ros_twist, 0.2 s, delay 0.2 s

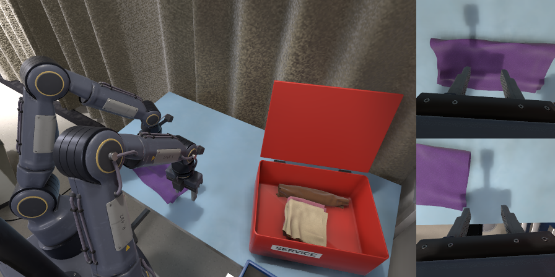R 397 -55 84, 0 0 -100, 20 -98 0, 54. L 447 149 73, 0 0 -100, -5 -100 0, 53. Base. Camera 66 -437 868, 53 45 -72, 65 -76 0

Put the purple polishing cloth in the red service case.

right_twist: {linear: {x: 0.000, y: -0.011, z: 0.005}, angular: {x: 0.01, y: 0.00, z: -0.38}}
right_gripper: {position: 0.054}
left_twist: {linear: {x: 0.029, y: -0.031, z: 0.007}, angular: {x: 0.00, y: 0.00, z: 0.00}}
left_gripper: {position: 0.056}
cmd_vel: {linear: {x: 0.000, y: 0.000}, angular: {z: 0.00}}
